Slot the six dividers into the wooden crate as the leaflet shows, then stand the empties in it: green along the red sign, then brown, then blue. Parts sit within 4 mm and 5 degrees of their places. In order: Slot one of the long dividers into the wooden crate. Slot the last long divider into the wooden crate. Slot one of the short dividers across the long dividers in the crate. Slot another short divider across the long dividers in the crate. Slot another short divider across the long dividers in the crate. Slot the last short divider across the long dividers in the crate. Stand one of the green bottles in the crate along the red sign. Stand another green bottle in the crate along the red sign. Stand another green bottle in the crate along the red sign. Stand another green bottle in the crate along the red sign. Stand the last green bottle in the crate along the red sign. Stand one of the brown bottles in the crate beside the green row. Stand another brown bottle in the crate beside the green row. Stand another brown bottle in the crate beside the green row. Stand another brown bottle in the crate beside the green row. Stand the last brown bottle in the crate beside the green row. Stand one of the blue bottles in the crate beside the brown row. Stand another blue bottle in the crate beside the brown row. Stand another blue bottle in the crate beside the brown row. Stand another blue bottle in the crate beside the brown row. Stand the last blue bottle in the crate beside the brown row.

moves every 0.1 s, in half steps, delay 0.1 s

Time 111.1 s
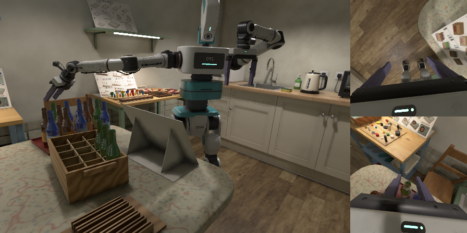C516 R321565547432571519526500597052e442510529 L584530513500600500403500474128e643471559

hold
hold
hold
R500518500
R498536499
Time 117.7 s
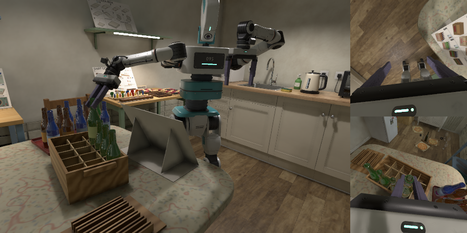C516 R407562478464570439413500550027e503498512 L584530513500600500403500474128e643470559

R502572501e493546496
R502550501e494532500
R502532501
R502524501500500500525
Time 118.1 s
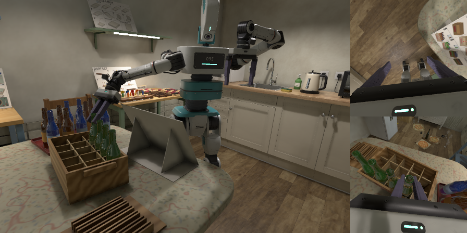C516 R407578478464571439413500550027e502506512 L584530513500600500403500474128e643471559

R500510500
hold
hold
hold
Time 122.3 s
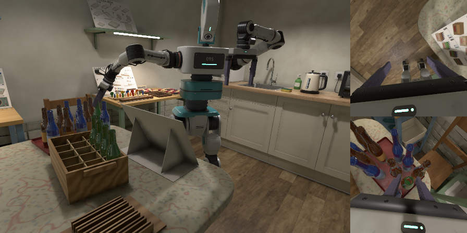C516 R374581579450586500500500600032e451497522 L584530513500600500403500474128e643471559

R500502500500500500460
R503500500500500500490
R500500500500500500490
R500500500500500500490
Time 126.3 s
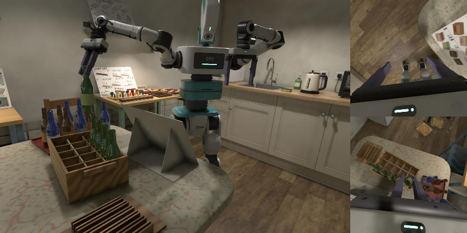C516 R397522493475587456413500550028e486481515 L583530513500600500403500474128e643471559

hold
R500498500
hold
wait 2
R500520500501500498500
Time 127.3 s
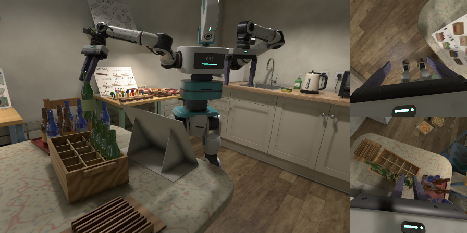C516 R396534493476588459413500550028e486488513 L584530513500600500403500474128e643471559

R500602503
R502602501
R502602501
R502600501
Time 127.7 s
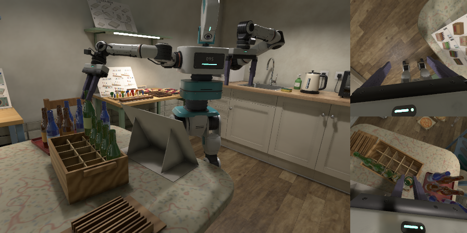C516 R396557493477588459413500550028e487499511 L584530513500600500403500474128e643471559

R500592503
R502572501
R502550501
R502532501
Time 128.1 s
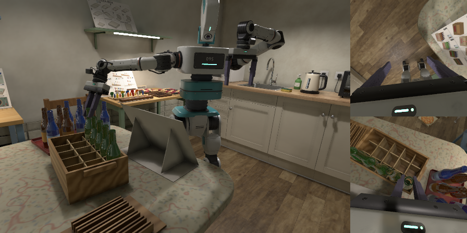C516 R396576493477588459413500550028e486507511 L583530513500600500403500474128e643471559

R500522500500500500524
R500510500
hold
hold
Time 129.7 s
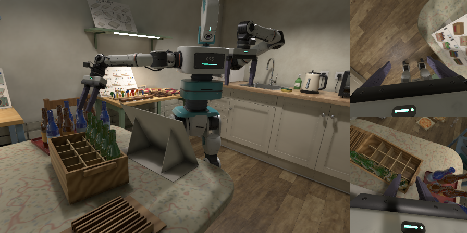C516 R387564498474585454413500550052e478502512 L584530513500600500403500474128e643471559

R406500554484500510500
R406500554484500510500
R410500555484500510500
R416500551485500511500
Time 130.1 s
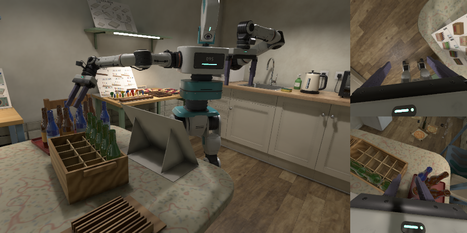C516 R366564510468577444413501550052e456503519 L584530513500600500403500474128e643471559

R433502540488502508500
R452502528492502506500
R473504516496500505500
R488504508497500503500
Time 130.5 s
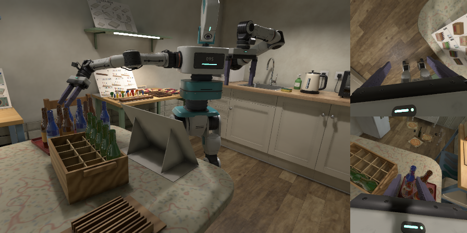C516 R355565517465571439413500550052e445504526 L584530513500600500403500474128e643471559

R496502502
hold
hold
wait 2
R500520500
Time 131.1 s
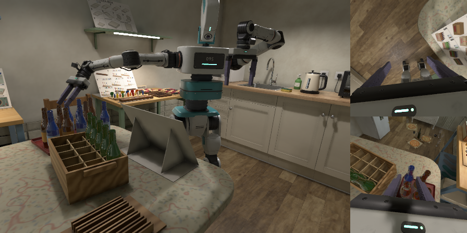C516 R354565517465571439413500550052e445504526 L584530513500600500403500474128e643471559

R500538500
R498546499
R498548499
R500544500
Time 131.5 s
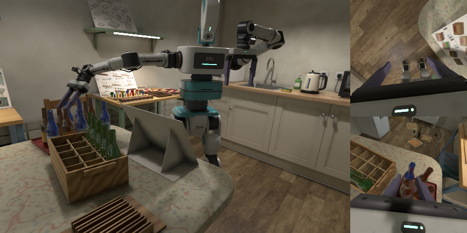C516 R354573517465570438413500550052e444507527 L584530513500600500403500474128e643471559

R502534501500502500460
R500520500500502500460
R500508500500500500460
hold
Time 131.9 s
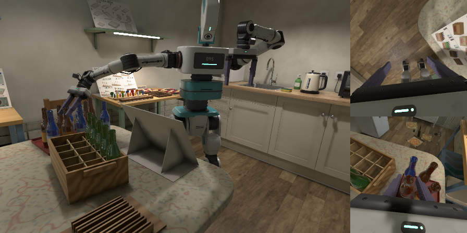C516 R354580517464570439414500550051e443508528 L584530513500600500403500474128e643471559

R500500500501500498460
R500500500501500498490
R500500500500500500490
R502500501500500500490
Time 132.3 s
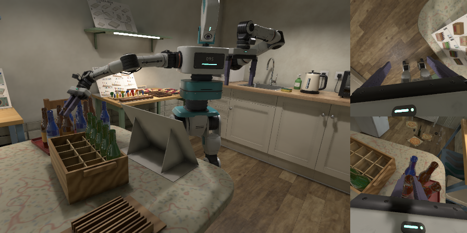C516 R354580517465571439414500550028e443508528 L584530513500600500403500474128e643471559

R500500500
R500500500
hold
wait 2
R501470498
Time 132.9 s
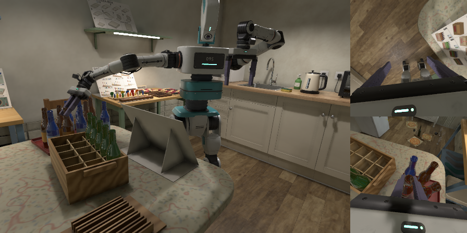C516 R354580517465571439414500550028e443508528 L584530513500600500403500474128e643471559

R504440495
R514416483500496500500
R522406471499492502500
R532410457499486502500
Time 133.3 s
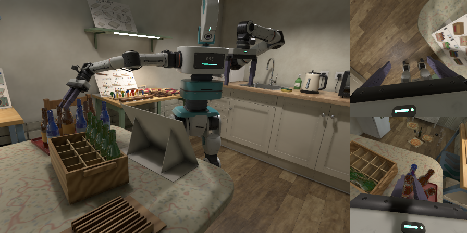C516 R357563514466571438412500548028e447503525 L584530513500600500403500474128e642471559

R543418444499482502500
R548426438499480502500
R552432434497480500500
R556442429498480499500
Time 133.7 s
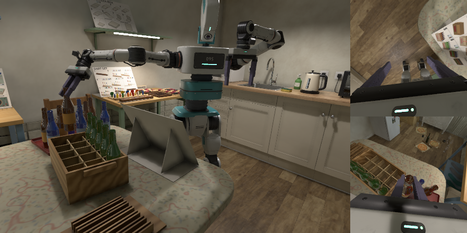C516 R368547501475571434406500535028e455497520 L584530513500600500403500474128e642471559

R558452424500480500500
R564462420500482500500
R565468419499482502500
R565470419497482500500
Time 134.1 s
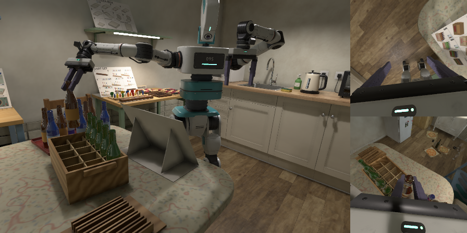C516 R382538483485571431402500521028e466494516 L584530513500600500403500474128e642471559

R565470419498480499500
R564472420500480500500
R564472420500482500500
R565470419500482500500
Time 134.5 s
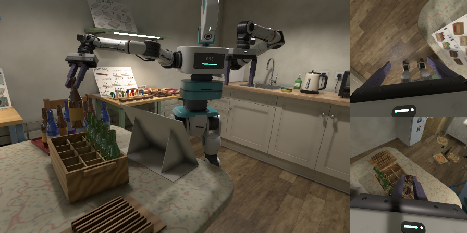C516 R396532466495571430400500507028e474491514 L584530513500600500403500474128e642471559

R565470419499480502500
R565470422497482500500
R565470422498482499500
R564470420500482500500
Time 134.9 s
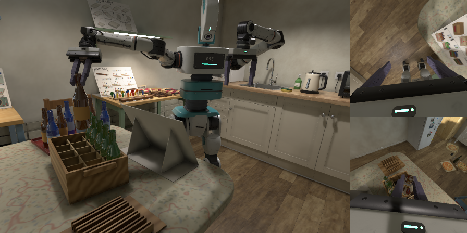C516 R411526448506571430400500493028e479489514 L584530513500600500403500474128e643471559

R564472420499482502500
R564472423497482500500
R560476428498482499500
R546488444500486500500
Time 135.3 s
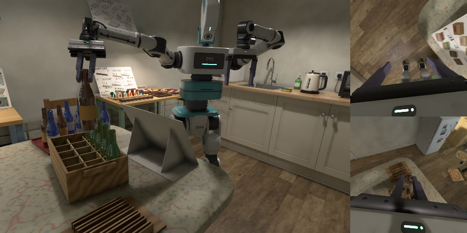C516 R425520431515571431402500479028e478487514 L584530513500600500403500474128e643471559

R531500461497490500500
R516506479497496500500
R505508494
hold
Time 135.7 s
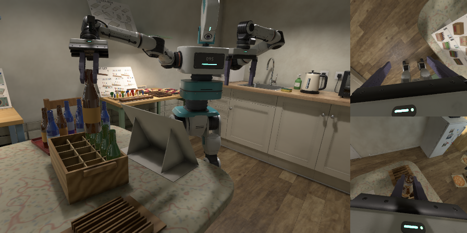C516 R429521425518571432403500474028e478487514 L584530513500600500403500474128e643471559

R500502500
R500500500
hold
hold
hold
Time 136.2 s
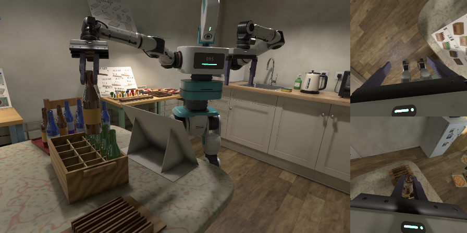C516 R429521425518571432403500474028e478488514 L584530513500600500403500474128e643471559

R499520502
R500544500
R501570498
R502590501
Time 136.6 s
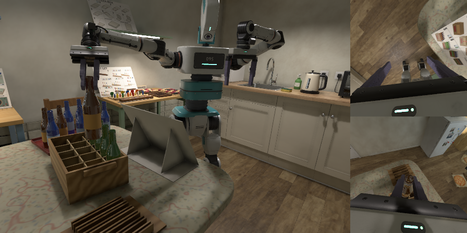C516 R429531425518570431403500475028e479492513 L584530513500600500403500474128e643471559

R502600501
R500602500
R499604502
R500604503
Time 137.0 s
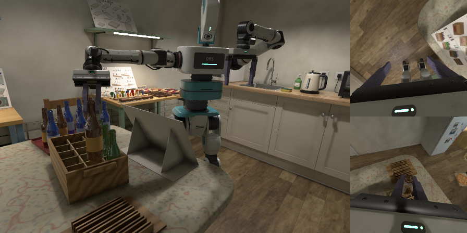C516 R430554425518570431403500474028e481504512 L584530513500600500403500474128e643471559

R500598503
R499590502
R499572502
R502552501
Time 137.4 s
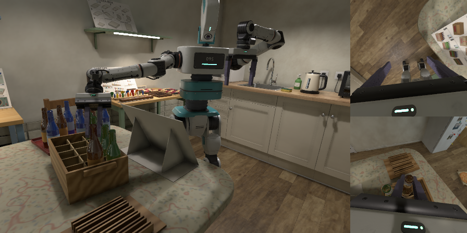C516 R429574425518570431403500474028e479514513 L583530513500600500403500474128e643471559

R502532501
R500522500500500500524
hold
R499502502
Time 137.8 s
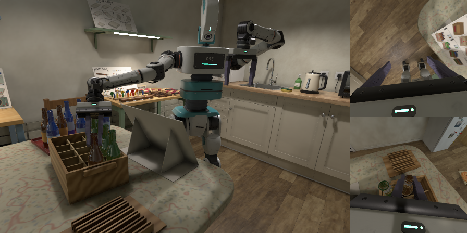C516 R430579425518570431403500474031e478517513 L584530513500600500403500474128e643471559

hold
hold
hold
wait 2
R500468500
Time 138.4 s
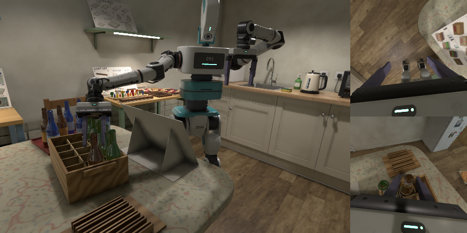C516 R429579425518570431403500474052e478517513 L584530513500600500403500474128e643471559

R497438503
R484426515500508500500
R464434530500516500500
R440460548501526498500e515484497
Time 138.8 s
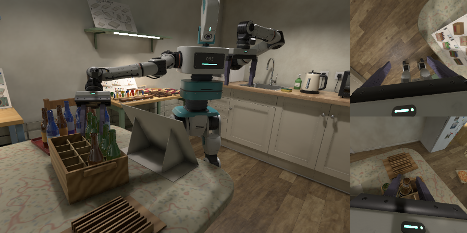C516 R425565428514570430402500481052e482510512 L584530513500600500403500474128e642471559

R421488564501534498500
R414502571500536500500
R413504573500536500500
R413502573502538501500
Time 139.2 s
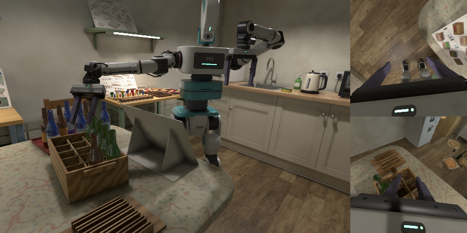C516 R407563443495570429400500507052e482510512 L584530513500600500403500474128e643471559

R412502574502538501500
R413502576500538500500
R413502576500538500500
R413502576502538501500
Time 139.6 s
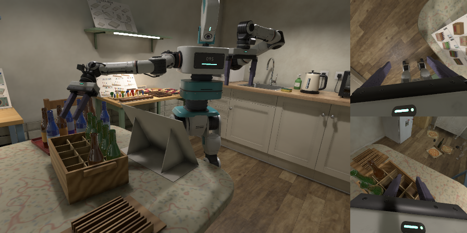C516 R388564460475570434407500536052e479510512 L584530513500600500403500474128e643471559

R413502576502538501500
R415500577500538500500
R415500577500538500500
R415502577500538500500
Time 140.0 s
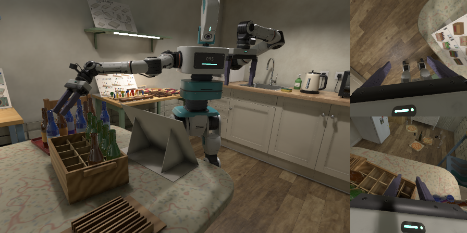C516 R368564477457571444421500561052e472511514 L584530513500600500403500474128e643471559

R416502578500538500500
R415502580500538500500
R415500580502538501500
R416500578502538501500
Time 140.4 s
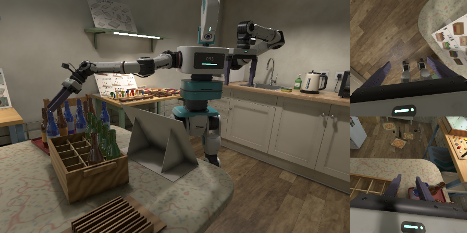C516 R349564494443571459442500581052e463512517 L584530513500600500403500474128e643471559

R419500578500538500500
R423502576500536500500
R428502570502534501500
R447502552500526503500
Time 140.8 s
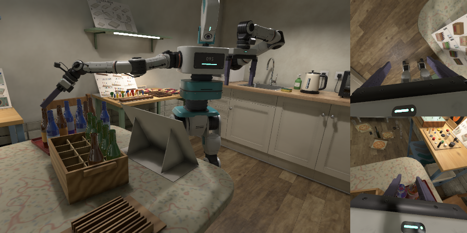C516 R332565511434571476466500594052e452513523 L584530513500600500403500474128e643471559

R466502534499518502500
R481502518500510500500
R491502511
hold
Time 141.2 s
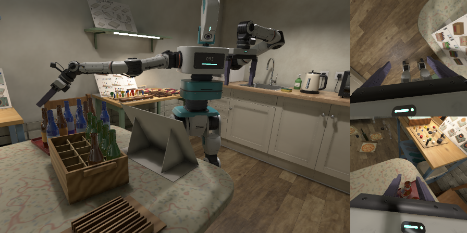C516 R327565516432571482474500597052e448513525 L584530513500600500403500474128e643471559

hold
hold
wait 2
R498518499
R498538499
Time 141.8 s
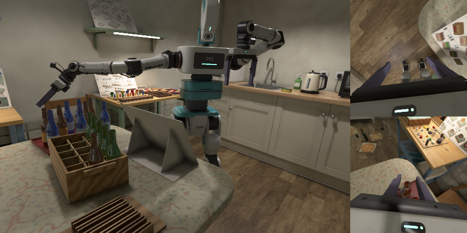C516 R327567516432571482474500597052e448514525 L584530513500600500403500474128e643471559

R500548500
R500550500
R500542500
R500532500500500500460
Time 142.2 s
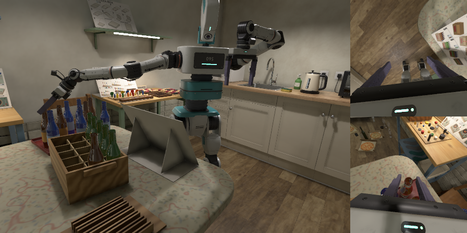C516 R326578516432571482474500597052e447518527 L584530513500600500403500474128e643471559

R500520500500500500460
R500510500500500500460
hold
R500500500500500500463
